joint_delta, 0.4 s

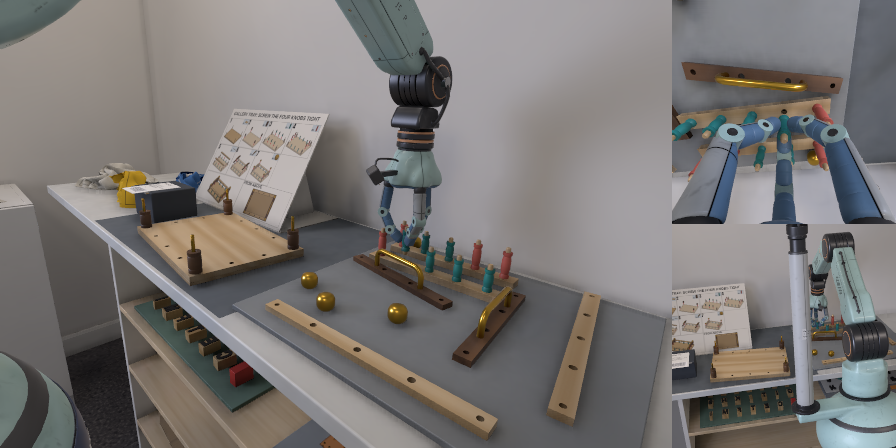R joints 1 41 80 0 52 -55, 576 -11 71, 0 0 -100, 58 81 0, 9, tips 0 -13 146, 11 6 147, -10 6 146. Torso joints 280. Base. Camera 33 -362 284, 69 66 -30, 70 -71 3

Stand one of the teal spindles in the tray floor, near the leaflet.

R500494499500508500491t500511495i486493492m514492492 B500500500
